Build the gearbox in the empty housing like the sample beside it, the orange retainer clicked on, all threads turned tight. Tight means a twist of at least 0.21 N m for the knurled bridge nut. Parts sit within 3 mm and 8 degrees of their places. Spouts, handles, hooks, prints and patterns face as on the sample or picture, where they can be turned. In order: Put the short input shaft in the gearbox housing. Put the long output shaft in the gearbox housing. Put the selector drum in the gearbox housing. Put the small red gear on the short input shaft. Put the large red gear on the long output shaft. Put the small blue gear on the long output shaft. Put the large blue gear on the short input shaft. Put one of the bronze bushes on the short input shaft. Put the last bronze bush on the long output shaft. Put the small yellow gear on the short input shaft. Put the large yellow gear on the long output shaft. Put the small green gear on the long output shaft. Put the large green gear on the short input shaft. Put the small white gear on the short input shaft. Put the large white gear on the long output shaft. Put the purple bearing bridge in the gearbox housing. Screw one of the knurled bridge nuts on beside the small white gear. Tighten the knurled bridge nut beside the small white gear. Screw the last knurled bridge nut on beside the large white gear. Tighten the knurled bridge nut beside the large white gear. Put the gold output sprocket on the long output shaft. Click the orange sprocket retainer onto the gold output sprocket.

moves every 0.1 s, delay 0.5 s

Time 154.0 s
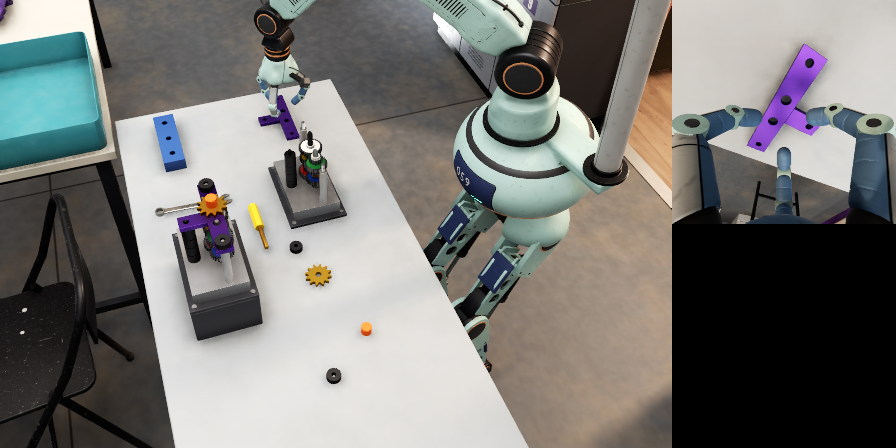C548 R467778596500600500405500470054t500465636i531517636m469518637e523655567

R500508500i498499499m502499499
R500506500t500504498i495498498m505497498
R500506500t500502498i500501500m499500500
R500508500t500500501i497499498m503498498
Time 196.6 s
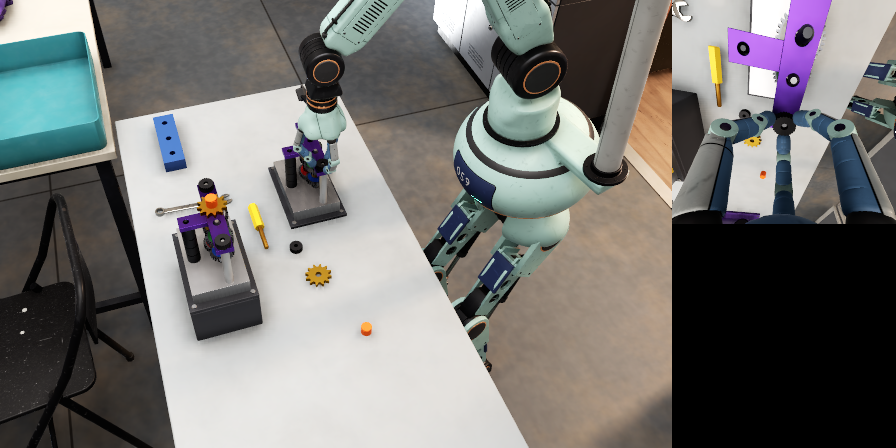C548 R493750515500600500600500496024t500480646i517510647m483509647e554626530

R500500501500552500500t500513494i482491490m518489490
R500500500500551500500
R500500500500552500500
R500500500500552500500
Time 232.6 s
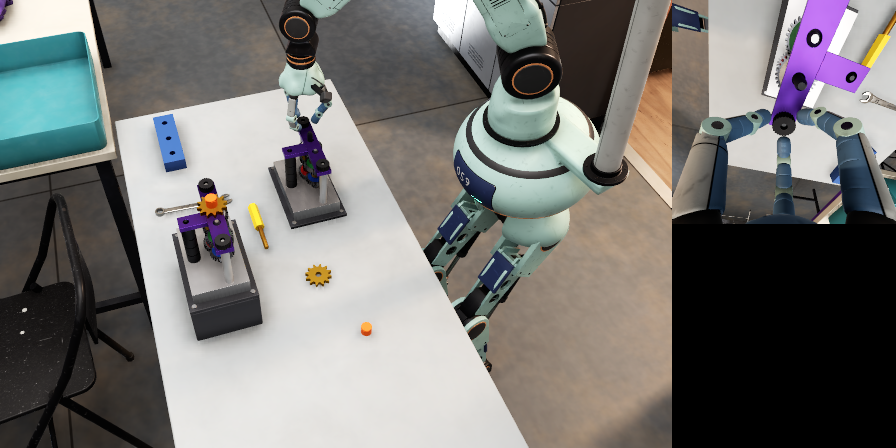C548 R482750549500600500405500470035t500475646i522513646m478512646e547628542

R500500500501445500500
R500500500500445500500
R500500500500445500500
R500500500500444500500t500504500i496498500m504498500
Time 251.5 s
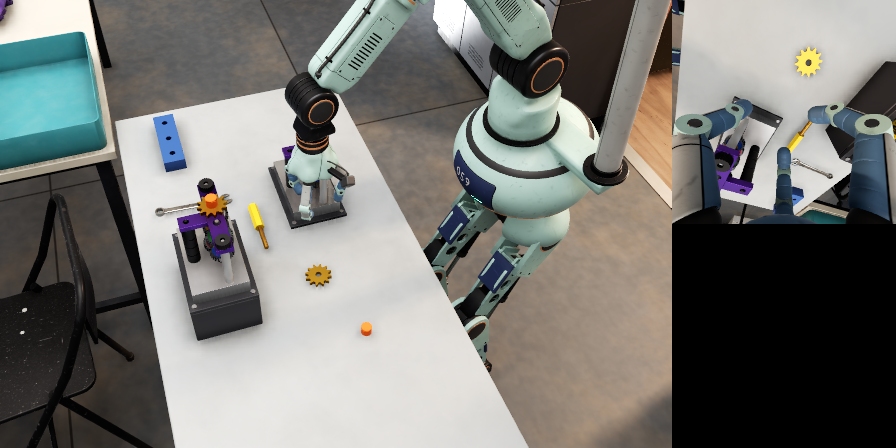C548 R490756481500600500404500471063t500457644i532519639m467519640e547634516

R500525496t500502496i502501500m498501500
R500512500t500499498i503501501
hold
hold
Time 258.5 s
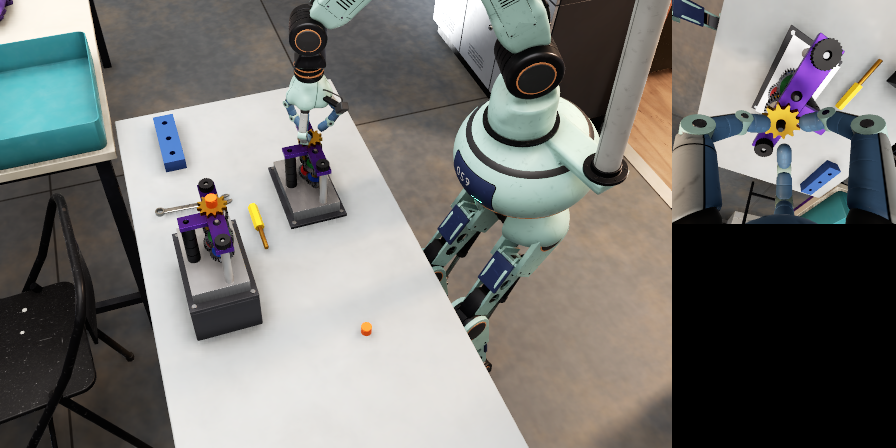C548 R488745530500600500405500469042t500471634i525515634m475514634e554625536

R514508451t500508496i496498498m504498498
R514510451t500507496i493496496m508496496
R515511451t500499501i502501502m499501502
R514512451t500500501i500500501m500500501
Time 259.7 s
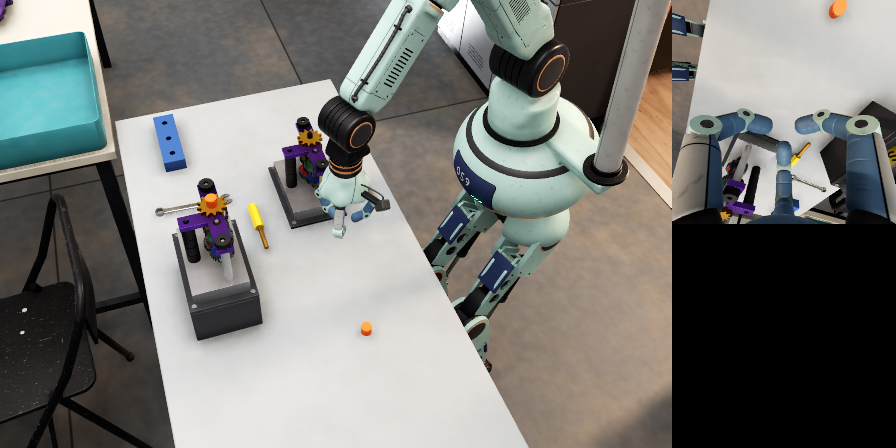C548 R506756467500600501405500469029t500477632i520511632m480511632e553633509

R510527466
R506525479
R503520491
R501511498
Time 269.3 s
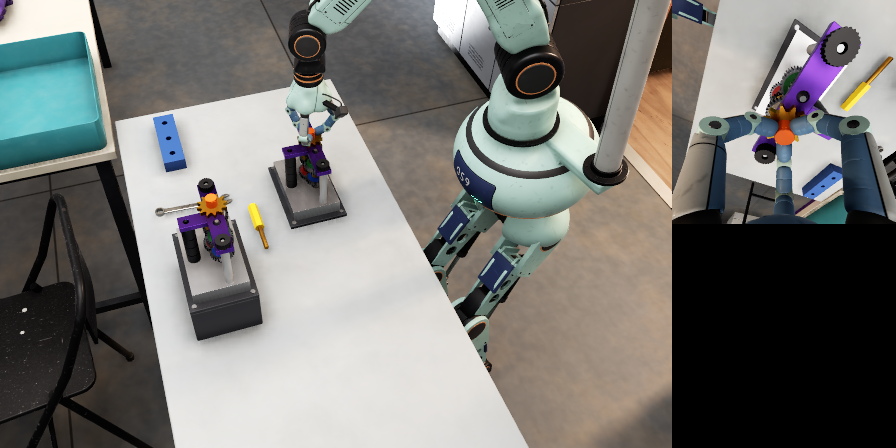C548 R486751537500600500405500469018t500483632i516508632m486509632e549628537

hold
R502492500t500493500i506504500m494504500
R506482499
R513472499
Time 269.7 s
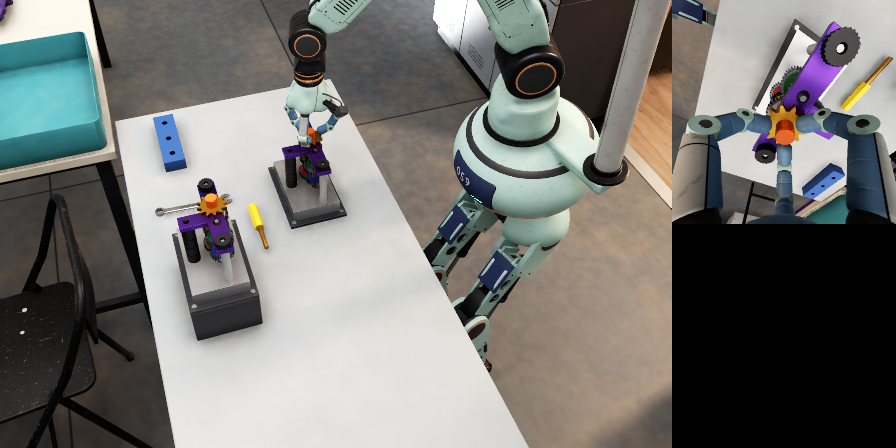C548 R486751537500600500405500469031t500476632i521512632m480512632e549627538

R520465500
R524463500
R525464500
R521473500
R516481500
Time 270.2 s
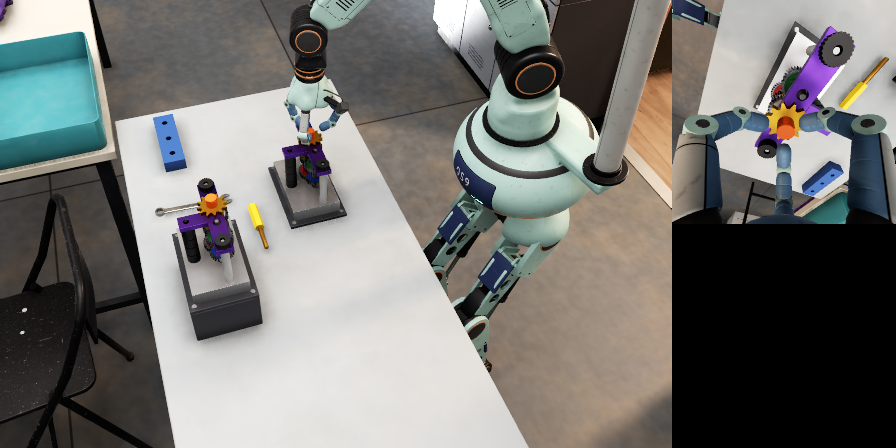C548 R489744537499600500405499469044t500470633i526515632m475515633e556624538

R508488500
R503490500
R500494500
hold
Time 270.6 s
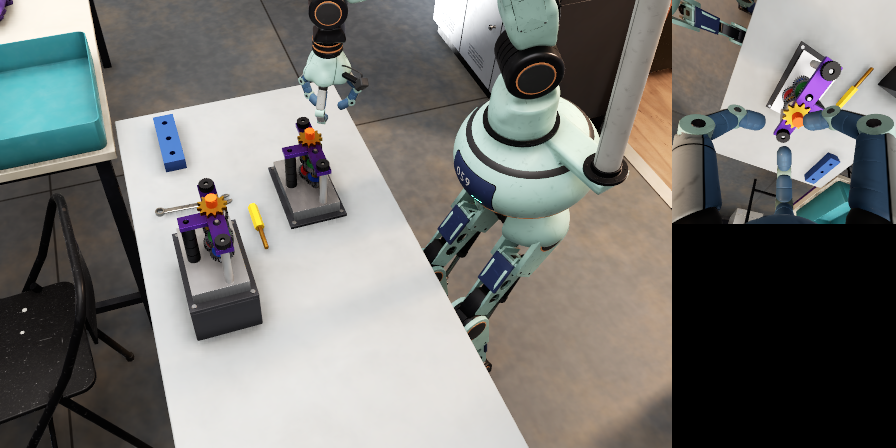C548 R498730536499600500405499469045t500469633i527515632m474515633e572618539

hold
hold
hold
hold
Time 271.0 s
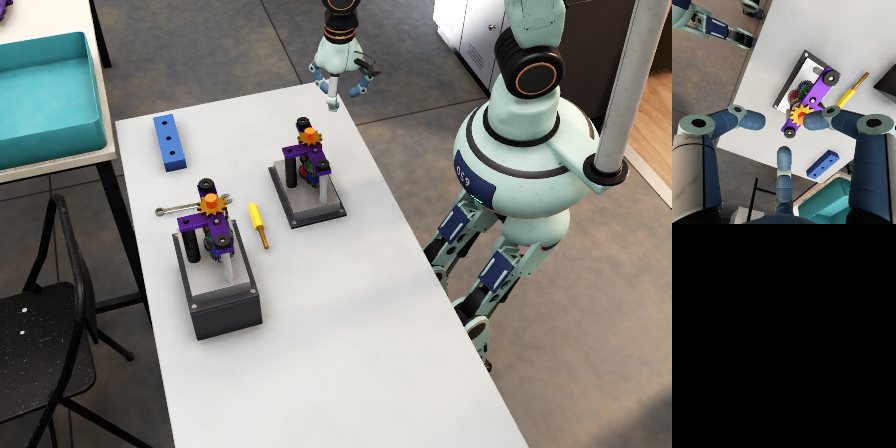C548 R501725536500600500405500469045t500469633i527515632m474515633e576616539

hold
hold
hold
hold
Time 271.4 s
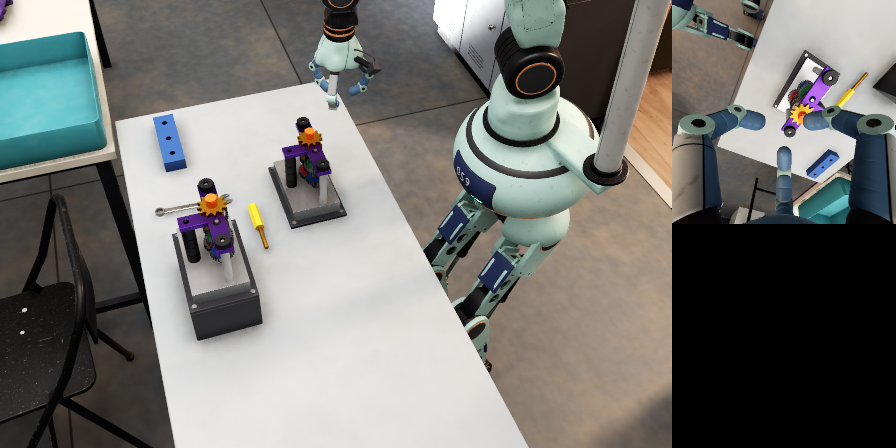C548 R501725536500600500405500469045t500469633i527515632m474515633e576616539

hold
hold
hold
hold
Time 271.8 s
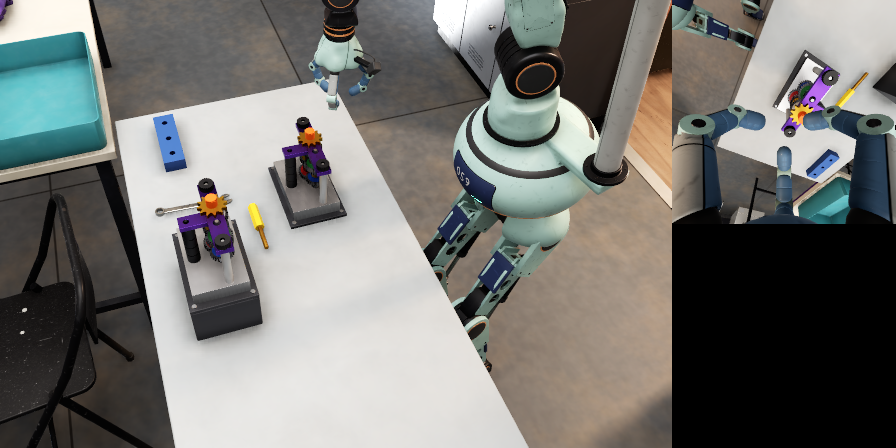C548 R501725536500600500405500469045t500469633i527515632m474515633e576617539

done
